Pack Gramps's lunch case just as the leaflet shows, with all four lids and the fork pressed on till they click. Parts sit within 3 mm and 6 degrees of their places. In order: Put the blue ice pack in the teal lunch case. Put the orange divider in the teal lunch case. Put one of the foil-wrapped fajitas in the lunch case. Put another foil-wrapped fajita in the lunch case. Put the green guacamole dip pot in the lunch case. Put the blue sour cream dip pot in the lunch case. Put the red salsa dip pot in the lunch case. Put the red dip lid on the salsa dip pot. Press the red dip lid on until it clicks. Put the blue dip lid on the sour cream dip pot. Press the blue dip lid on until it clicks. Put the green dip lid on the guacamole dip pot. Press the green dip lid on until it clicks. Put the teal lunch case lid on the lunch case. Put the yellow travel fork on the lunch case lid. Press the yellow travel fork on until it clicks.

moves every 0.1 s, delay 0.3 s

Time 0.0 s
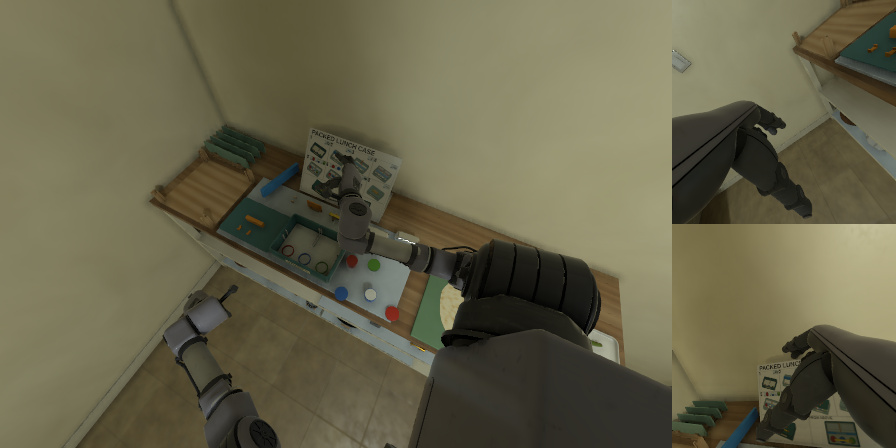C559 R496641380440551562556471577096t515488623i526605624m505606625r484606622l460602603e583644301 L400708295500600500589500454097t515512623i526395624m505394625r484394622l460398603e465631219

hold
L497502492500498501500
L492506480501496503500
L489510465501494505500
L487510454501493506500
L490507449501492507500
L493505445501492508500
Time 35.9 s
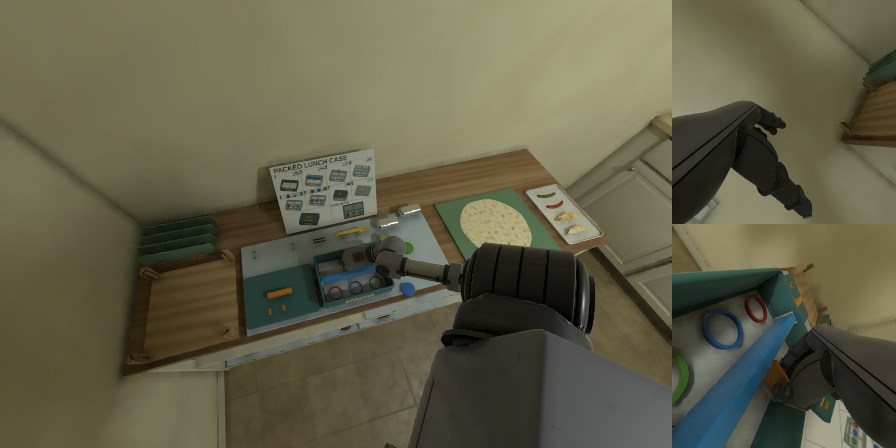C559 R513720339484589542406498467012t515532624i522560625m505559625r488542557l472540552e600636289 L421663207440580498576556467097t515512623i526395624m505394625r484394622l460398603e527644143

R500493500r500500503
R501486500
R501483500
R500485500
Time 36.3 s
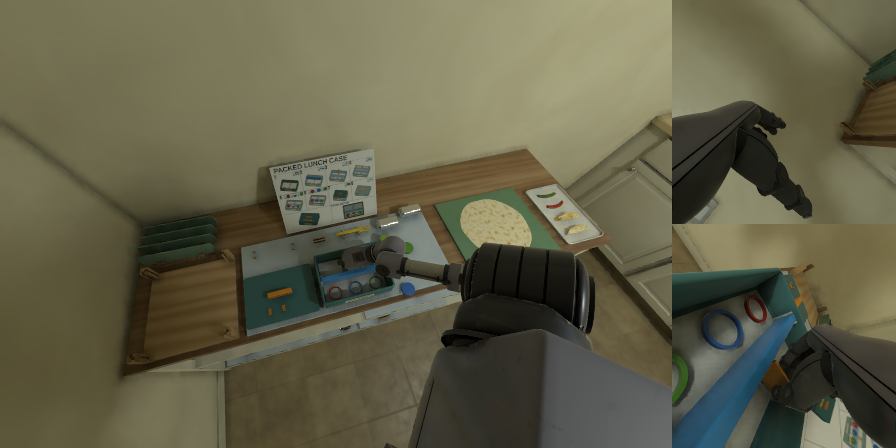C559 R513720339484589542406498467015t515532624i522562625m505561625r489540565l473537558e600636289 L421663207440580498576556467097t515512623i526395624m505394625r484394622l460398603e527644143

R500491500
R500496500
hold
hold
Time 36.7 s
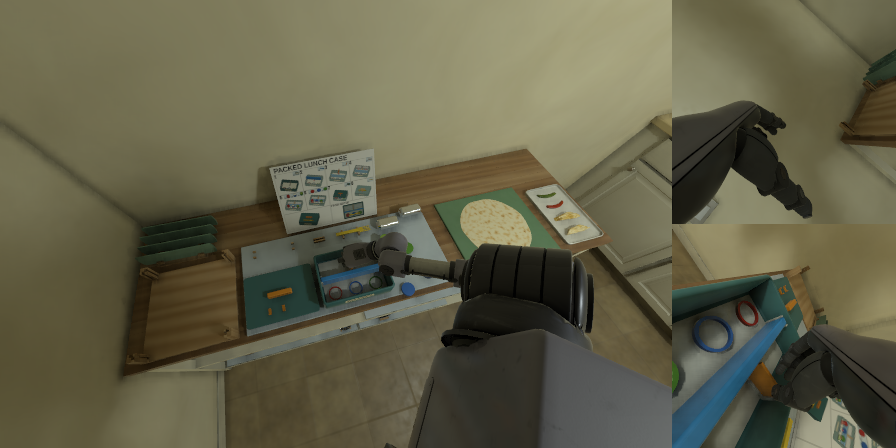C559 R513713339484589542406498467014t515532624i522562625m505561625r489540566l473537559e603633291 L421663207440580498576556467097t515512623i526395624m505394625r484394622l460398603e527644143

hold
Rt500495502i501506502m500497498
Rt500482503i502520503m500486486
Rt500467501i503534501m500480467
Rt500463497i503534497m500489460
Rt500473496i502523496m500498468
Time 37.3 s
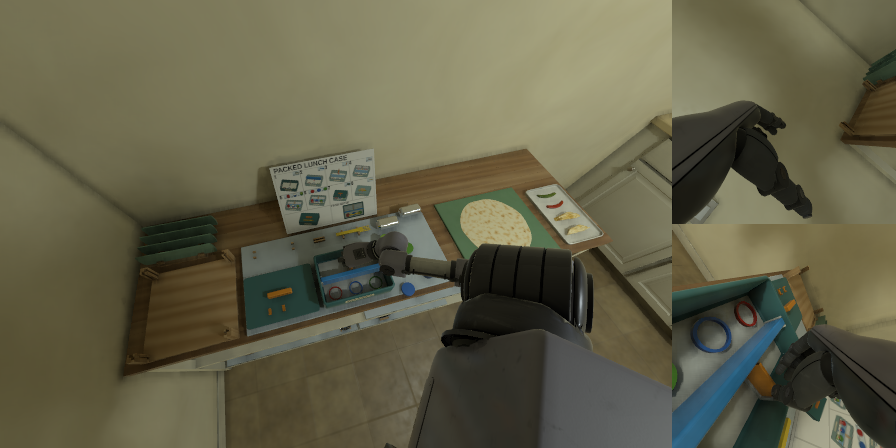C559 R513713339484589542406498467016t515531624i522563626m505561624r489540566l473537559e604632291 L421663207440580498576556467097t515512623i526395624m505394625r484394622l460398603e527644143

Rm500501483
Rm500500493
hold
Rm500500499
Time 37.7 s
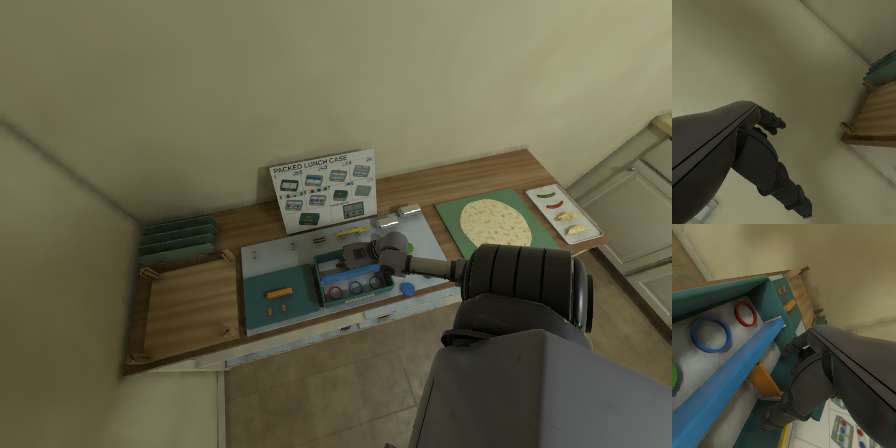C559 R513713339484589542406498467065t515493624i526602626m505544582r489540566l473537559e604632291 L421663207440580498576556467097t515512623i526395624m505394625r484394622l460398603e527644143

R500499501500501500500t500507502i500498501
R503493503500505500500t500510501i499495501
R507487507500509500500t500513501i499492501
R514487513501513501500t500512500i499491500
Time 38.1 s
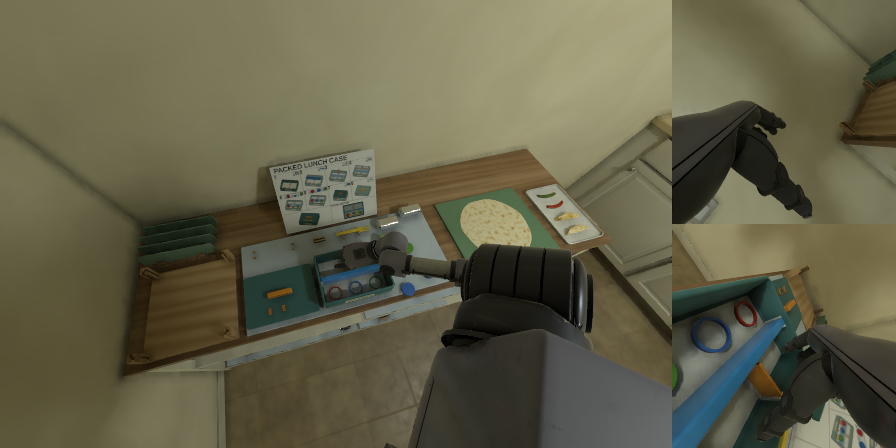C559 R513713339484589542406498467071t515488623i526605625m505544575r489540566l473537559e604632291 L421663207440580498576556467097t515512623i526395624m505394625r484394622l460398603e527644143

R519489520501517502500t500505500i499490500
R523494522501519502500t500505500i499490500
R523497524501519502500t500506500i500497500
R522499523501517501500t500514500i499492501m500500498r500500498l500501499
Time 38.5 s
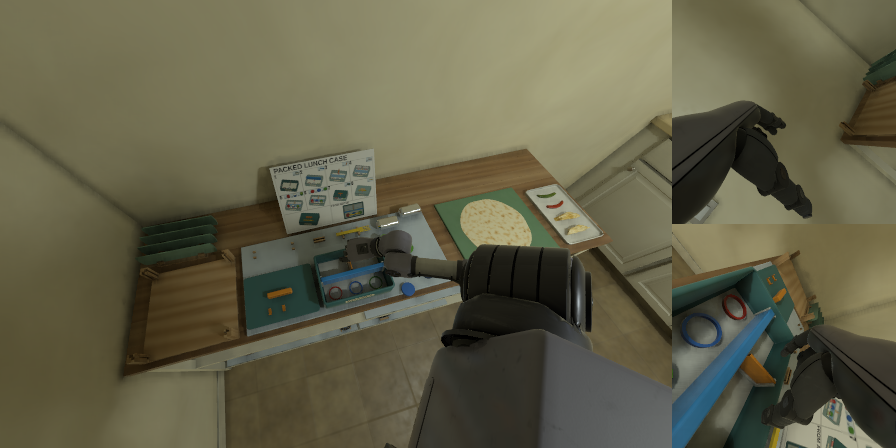C559 R517708344489589544402497482051t515503624i525595626m505544575r489540566l473537559e607629291 L421663207440580498576556467097t515512623i526395624m505394625r484394622l460398603e527644142

R522500523501517501500t500501500i500498500m500500499r500500501l500500501
R522501522501517502500t500503500i499494500r500500501l500500501
R522501523501518502500t500494500i500501499m500500501
R523501524501519502500
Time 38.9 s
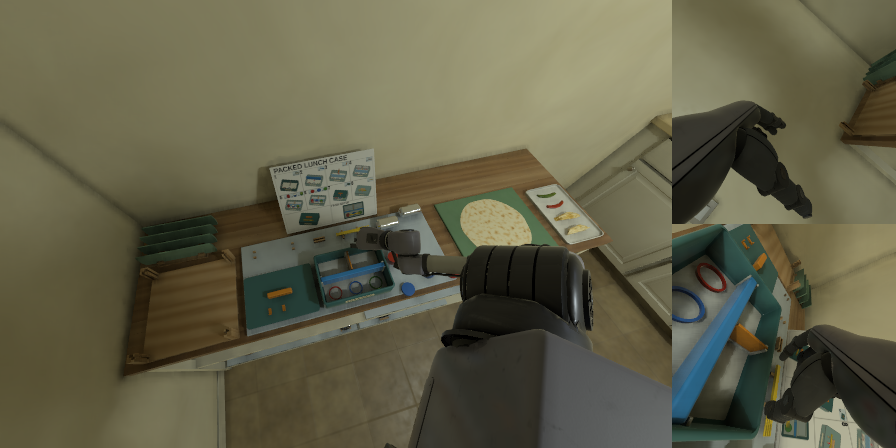C559 R527706354500589546400496508037t515513625i524586626m505544574r489540565l473538559e611624294 L421663207440580498576556467097t515512623i526395624m505394625r484394622l460398603e527644142

R522500524501519502500i500502500
R523500525501519501500
R523499525501518501500
R523500524502518501500
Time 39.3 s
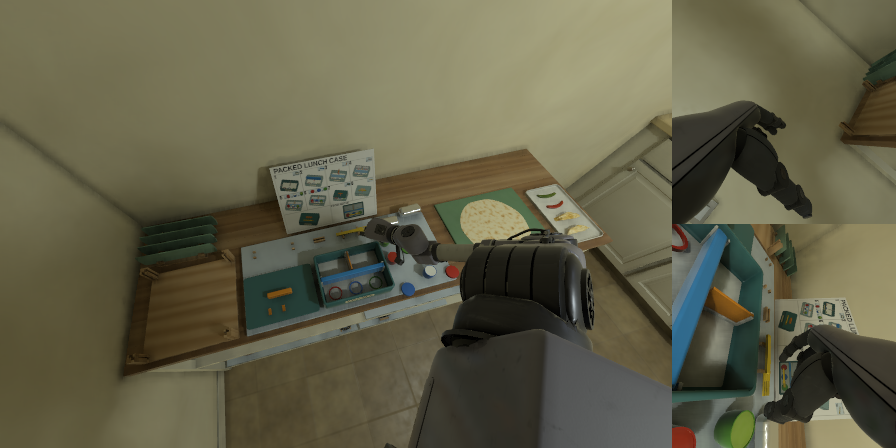C559 R538707363510588546406493534041t515508625i524585625m505544574r489540566l473537560e612619301 L421663207440580498576556467097t515512623i526395624m505394625r484394622l460398603e527644142

R524500524502518501500
R523500524502518501500
R524500526501519500500
R523500524501518500500
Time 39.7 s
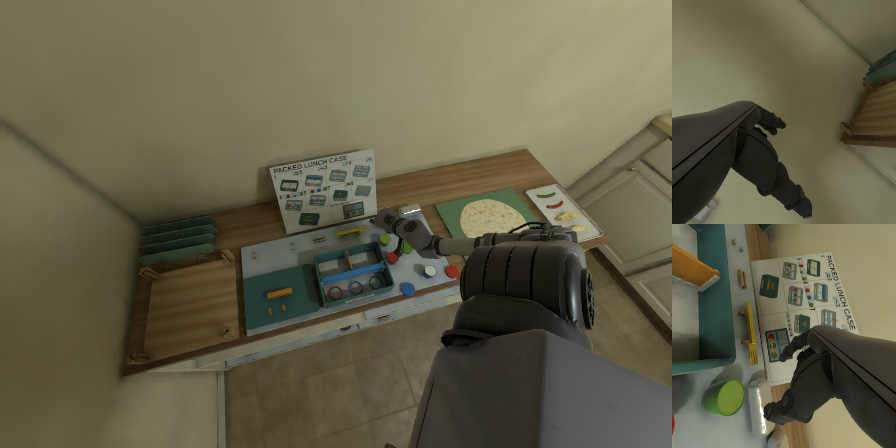C559 R548707373520588543419491557042t515508625i524585626m505544574r489540566l473537560e612617304 L421663207440580498576556467097t515512623i526395624m505394625r484394622l460398603e527644142

R523500524502519500500
R523500525502519500500
R523500525502518500500
R524500525502518500500
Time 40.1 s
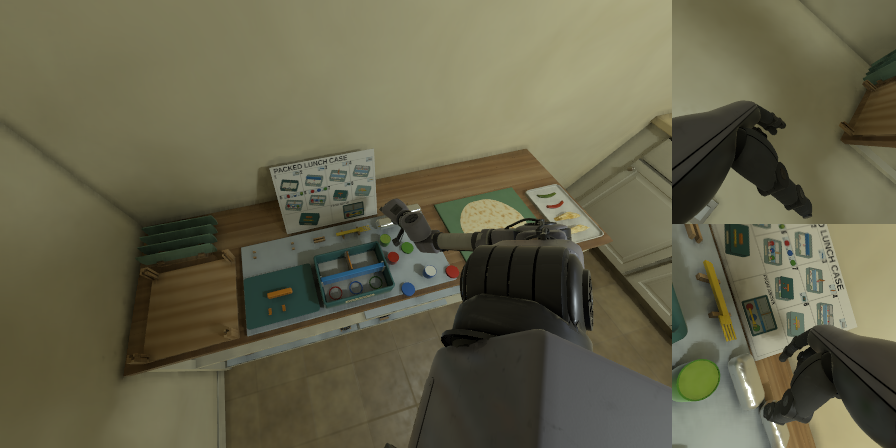C559 R559707384530588538437489577042t515508625i524585626m505544574r489540566l473537560e610618307 L421663207440580498576556467097t515512623i526395624m505394625r484394622l460398603e527644143

R524502525502518500500
R522506524502519500500
R521511523502518499500
R514516515501514499500
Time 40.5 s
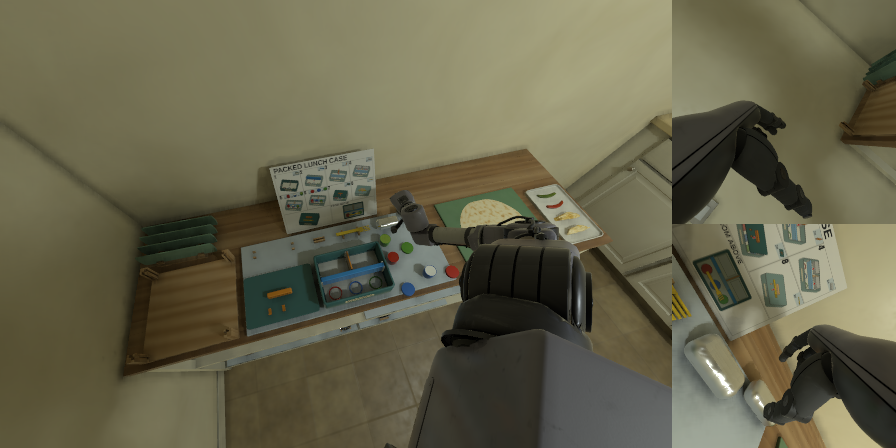C559 R569707394539587530460486591042t515508625i524585626m505544574r489540566l473537560e607620309 L421663207440580498576556467097t515512623i526395624m505394625r484394622l460398603e527644143

R506519507501508500500
R501515501
hold
R500501500500500499500
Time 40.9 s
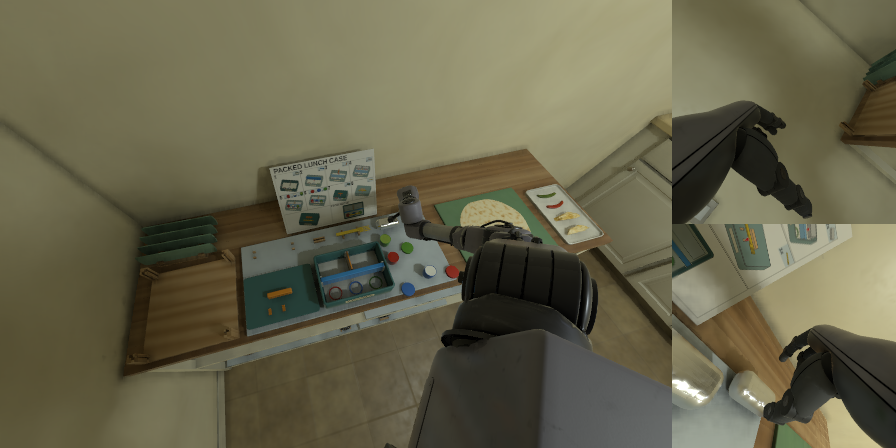C559 R577712402545586522481485597042t515508625i524585626m505544574r489540566l473537560e598627310 L421663207440580498576556467097t515512623i526395624m505394625r484394622l460398603e527644143

hold
hold
R500506499
R500513499
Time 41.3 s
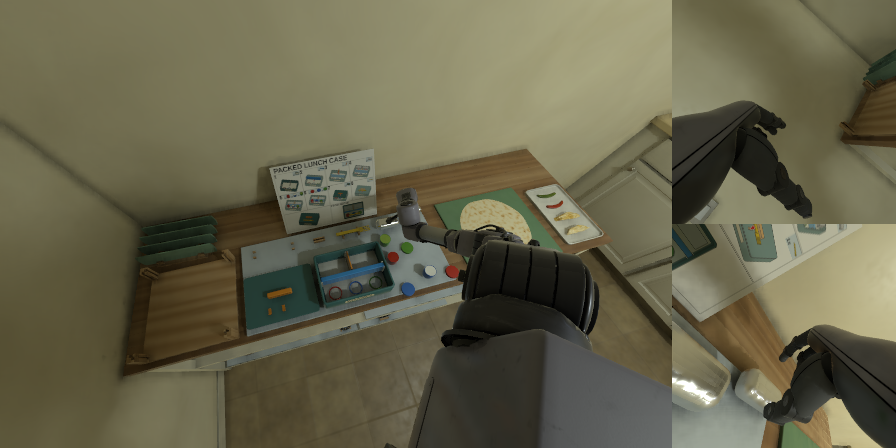C559 R577715402546586522483484597042t515508625i524585626m505544574r489540566l473537560e594631309 L421663207440580498576556467097t515512623i526395624m505394625r484394622l460398603e527644143

R500519499501500501500
R500521500
R500518500
R499514500t500501500i500499500
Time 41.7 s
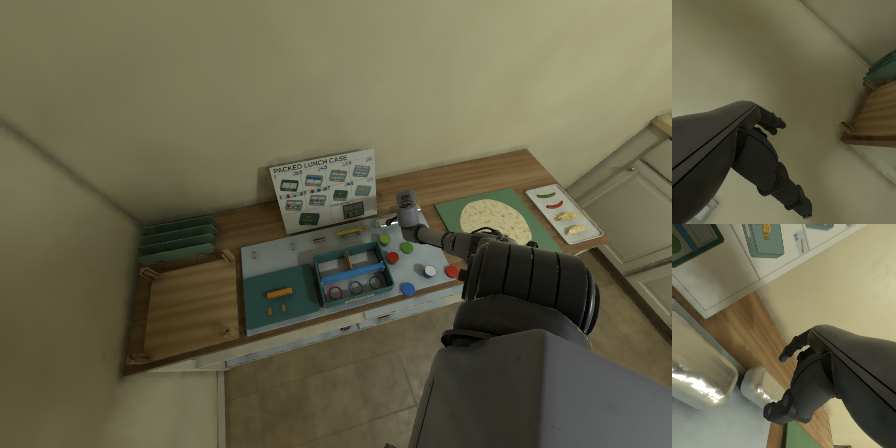C559 R577718402546586522482484597042t515508625i524585626m505544574r489540566l473537560e591632309 L421663207440580498576556467097t515512623i526395624m505394625r484394622l460398603e527644143

R500508500t500504500i499496500
R500504500
R500501500i500495500
Rt500502500i499495500
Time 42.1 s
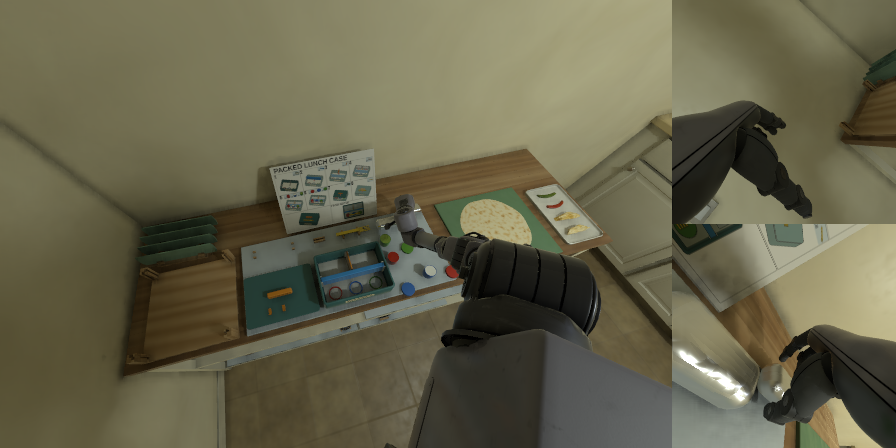C559 R577725402546586523483484597041t515508625i524585626m505544574r489540566l473537560e584637308 L421663207440580498576556467097t515512623i526395624m505394625r484394622l460398603e527644143

Rt500502500i499495500
Rt500503500i499495500
Rt500503500i499494500
Rt500504500i499494500
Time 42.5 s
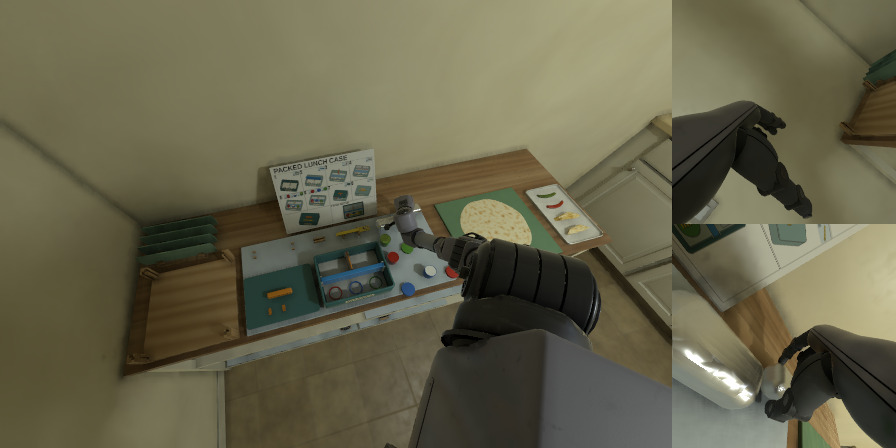C559 R577726402545586523483483597034t515512625i523579626m505544574r489540566l473537560e583637308 L421663207440580498576556467097t515512623i526395624m505394625r484394622l460398603e527644143

Rt500504500i499494500
Rt500501500i500498500
Rt500507499i499492498m500500499r500500499l500500499
Rt501514498i499486496m500500497r500500497l500500497
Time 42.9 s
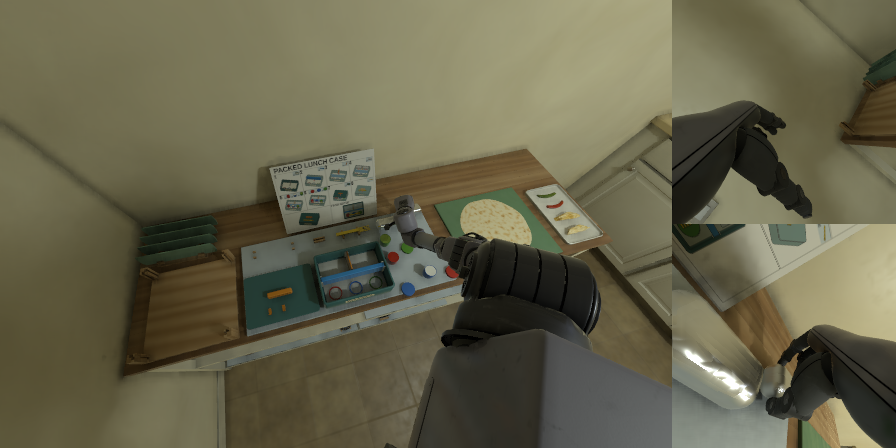C559 R577726402545586523483483597028t515515625i523573626m505544574r489540566l473537560e583637308 L421663207440580498576556467097t515512623i526395624m505394625r484394622l460398603e527644143

Rt502518497i499483495
Rm500500497r500500497l500500497
R500498500t502519497i498483496m500500497r500500497l500500498
R500488501m500500497r500500497l500500498
R501475501m500500497r500500497l500500498
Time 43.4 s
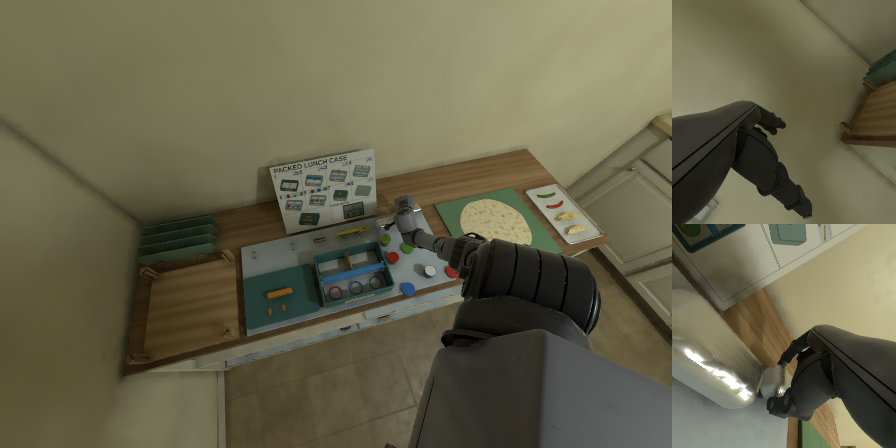C559 R577726402545586523483483597026t514516624i523570625m505544572r489540564l473537557e583637308 L421663207440580498576556467097t515512623i526395624m505394625r484394622l460398603e527644143

R501461501499500502500
R499452500498500503500m500500497r500501497l500501498
R495447497498500504500
R488449492498501504500t503518497i499483495m500500497r500501498l500501498
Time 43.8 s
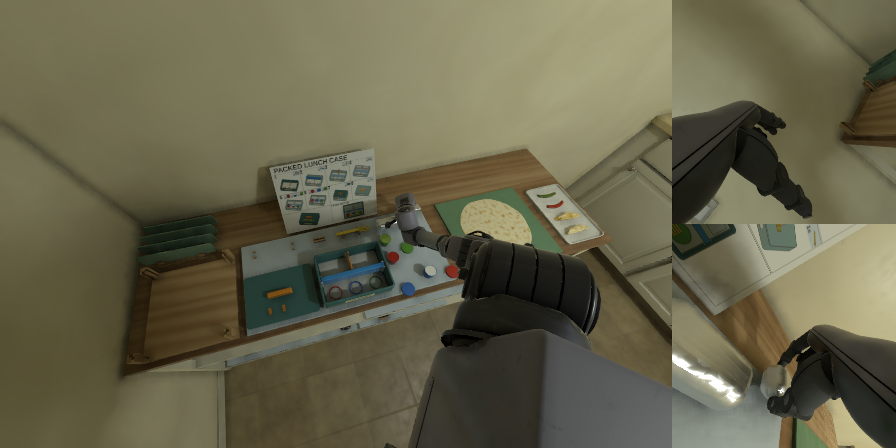C559 R577721402545586523483483597025t514517624i523570626m505544568r489540560l473537555e588634308 L421663207440580498576556467097t515512623i526395624m505394625r484394622l460398603e527644143

R479458483498501504500
R469468475498500504500m500501498r500501499l500501499
R463482469498501504500
R458492467498501504500
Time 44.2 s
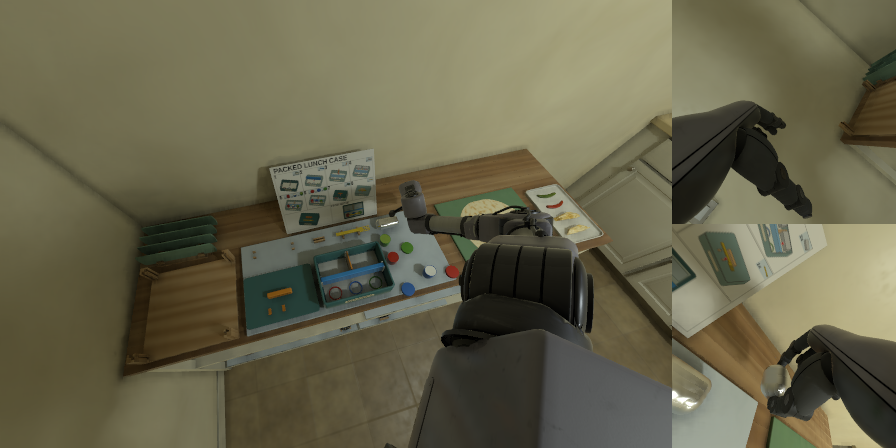C559 R575700400540589521484484597025t514517624i523570626m505544565r488541557l473538553e606615316 L421663207440580498576556467097t515512623i526395624m505394625r484394622l460398603e527644142

R457499466498501504500
R457499467499500504500
R457499466499500505500
R457500466499501505500
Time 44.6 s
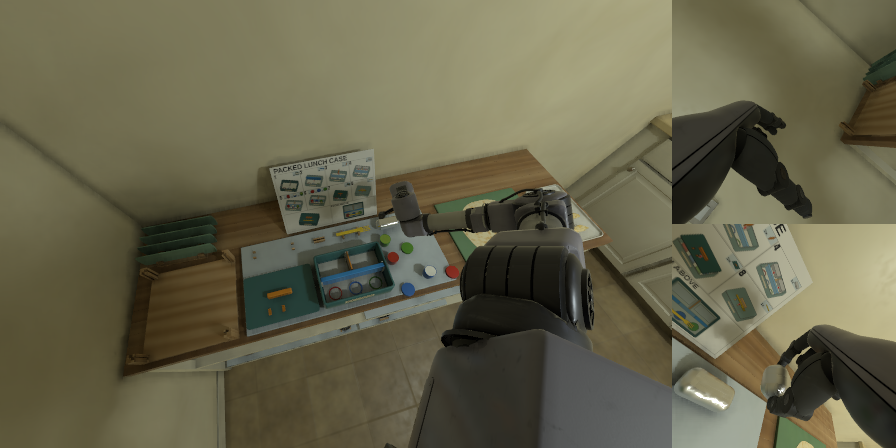C559 R560691388535592518486486598026t514517624i523570626m505545563r488542556l472539552e608609318 L421663207440580498576556467097t515512623i526395624m505394625r484394622l460398603e527644143

R457500466499501504500
R456500465498500504500
R458499466498500504500
R458499467499500505500
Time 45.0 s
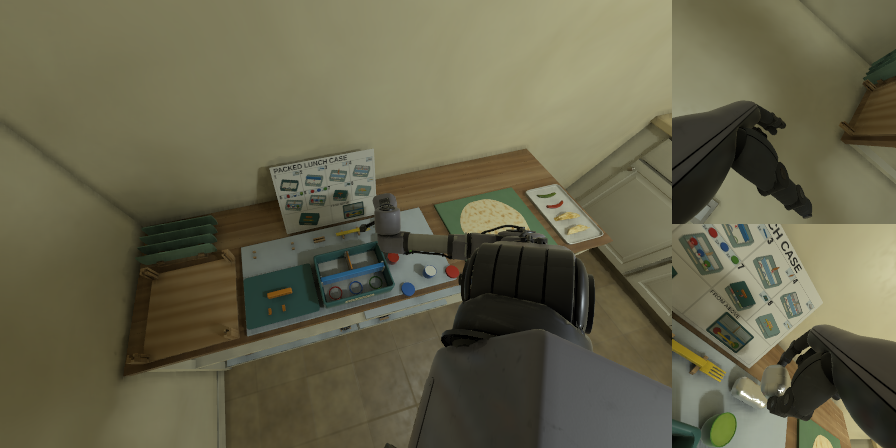C559 R542691374529594517487486598026t514517624i523570626m505545563r488542556l472539552e602628304 L421663207440580498576556467097t515512623i526395624m505394625r484394622l460398603e528644143

R458500467499501505500
R458500466499501504500
R459500466499500504500
R459501467499500504500
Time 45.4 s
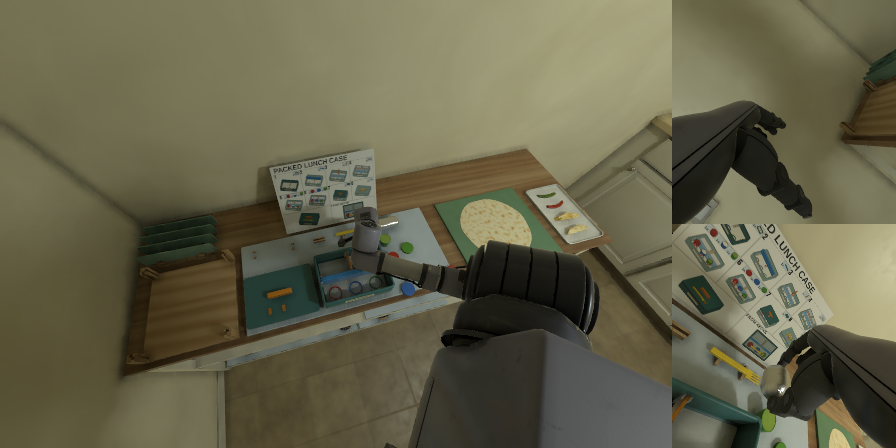C559 R523691359523596515488488599026t514517624i523570626m505545563r488542556l472539552e586644286 L421663207440580498576556467097t515512623i526395624m505394625r484394622l460398603e528644143

R458505467498500505500
R461510470498500504500
R476520479499500503500
R489528490
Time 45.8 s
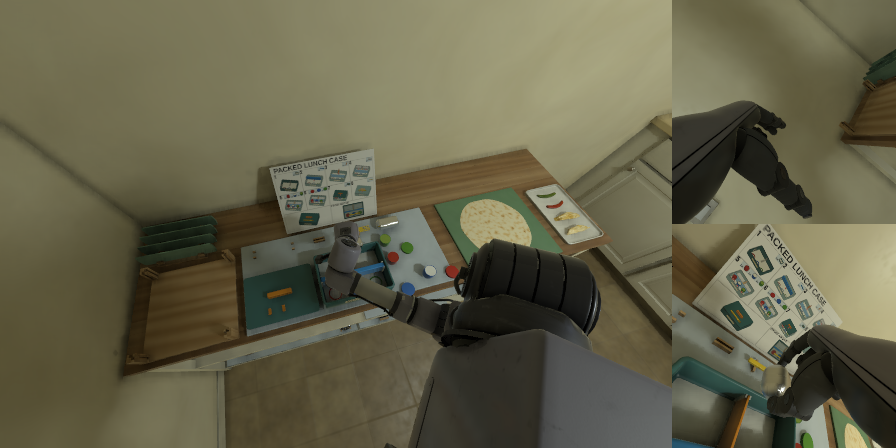C559 R505691345517598513490488599026t514517624i523570626m505545563r488542556l472539552e566652268 L421663207440580498576556467097t515512623i526395624m505394625r484394622l460398603e528644143

R498530498
R499525500
R500515500
R501506500
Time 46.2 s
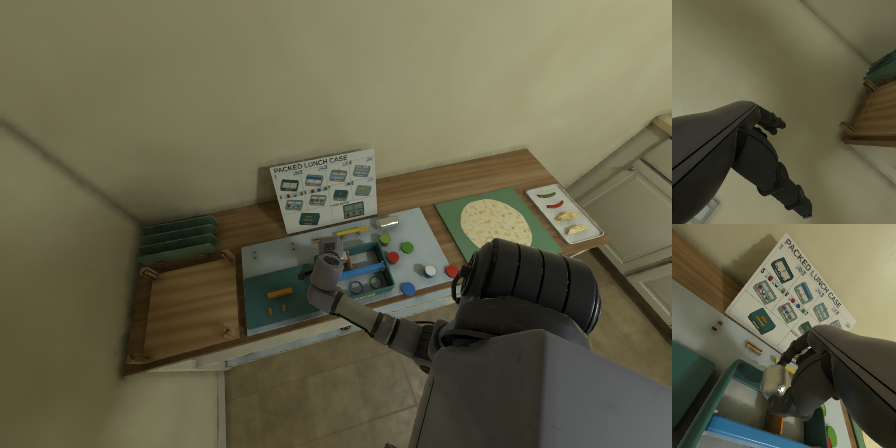C559 R494699336513598512490490599026t514517624i523570626m505545563r488542556l472539552e556653258 L421663207440580498576556467097t515512623i526395624m505394625r484394622l460398603e528644143

hold
hold
hold
R499501500500501499500
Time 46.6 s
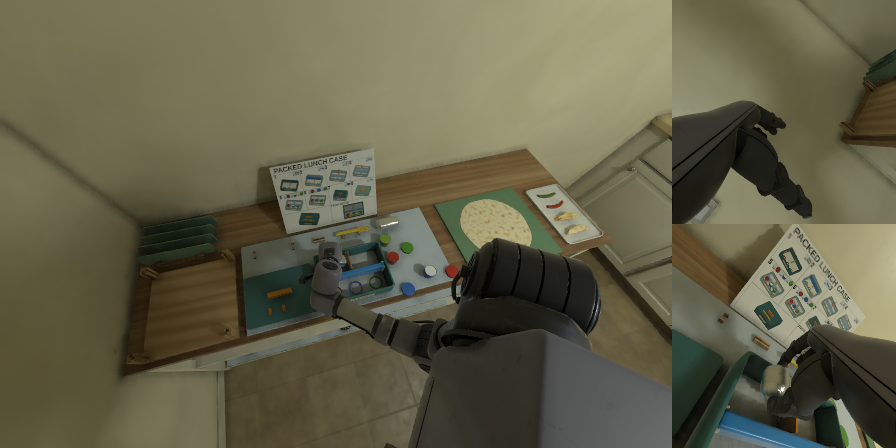C559 R493706336513598512490489599026t514517624i523570626m505545563r488542556l472539552e556653259 L421663207440580498576556467097t515512623i526395624m505394625r484394622l460398603e527644143

R499503500500502497500
R499505500500503496500
R499505501500502496500
R498505501500502496500
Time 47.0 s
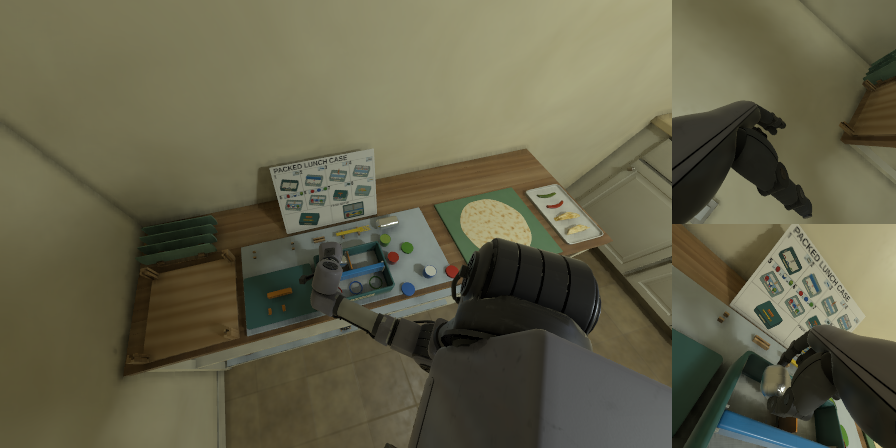C559 R493707336513598512491490599026t514517624i523570626m505545563r488542556l472539552e556653259 L421663207440580498576556467097t515512623i526395624m505394625r484394622l460398603e527644143

R499504500501502496500t504518497r500501499l500501499
R499504500501502497500
R499505500
R499505500
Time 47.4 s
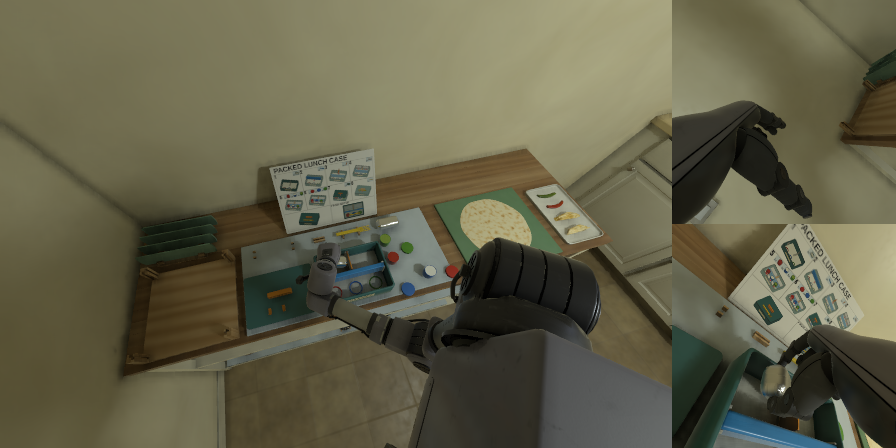C559 R493709336519598511494490599026t514517624i523570626m505545563r488542556l472539552e552653260 L421663207440580498576556467097t515512623i526395624m505394625r484394622l460398603e527644143

R501505500
R501505500
R500505500
R499505500
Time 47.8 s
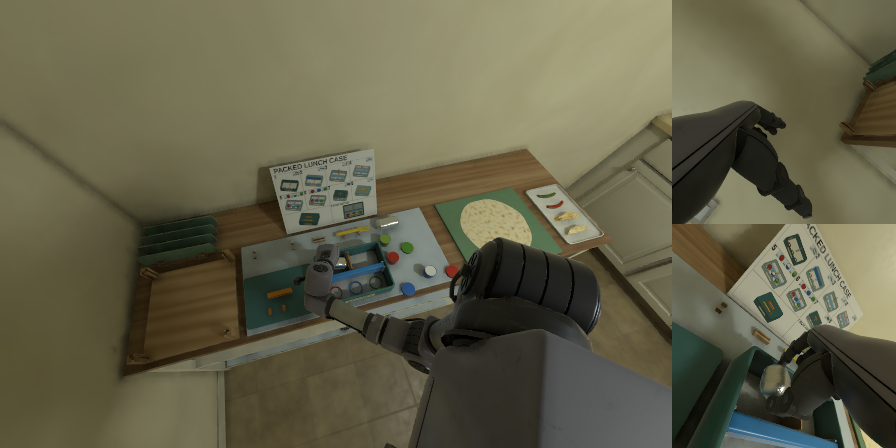C559 R493711336522597511495489599026t516516625i523570626m505545563r488543556l472540551e550653261 L421663207440580498576556467097t515512623i526395624m505394625r484394622l460398603e527644143

R500504500
R500504500
R500505500
Rt501519496
